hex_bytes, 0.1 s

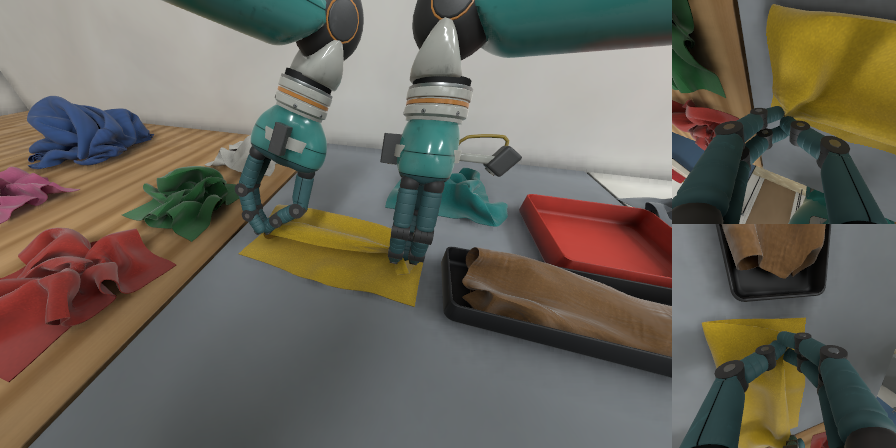R 85 207 211, -9 95 -30, -28 -31 -91, 0, tips 0 -7 146, 12 1 145, -12 4 147. L -96 201 262, -37 90 -21, 91 31 -27, 0, tips 0 4 146, 12 -8 148, -12 -2 145. Base. Head 0 38. Camera 248, 0 62 79, 100 0 0

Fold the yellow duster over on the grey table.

7FC801800800800800FED8007A681B80085181280086181A800800800800800800FFF80085F8218007B38188007AD816800800800800800
